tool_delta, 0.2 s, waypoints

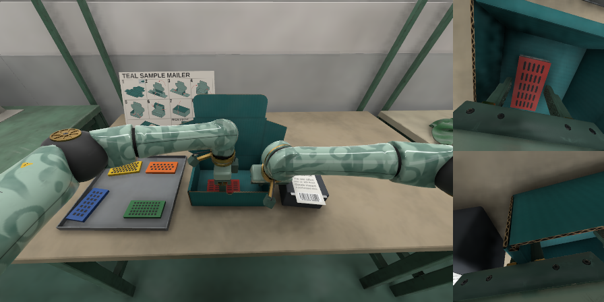R 128 458 360, 0 91 41, -100 0 1, 9. L -11 452 347, -1 100 1, 1 -1 100, 66. Base. Head 0 41. Camera 1281, 0 65 76, 100 0 0

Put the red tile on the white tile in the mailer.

R502500504499499499491 L499500500501500500500 B500500500 E499500
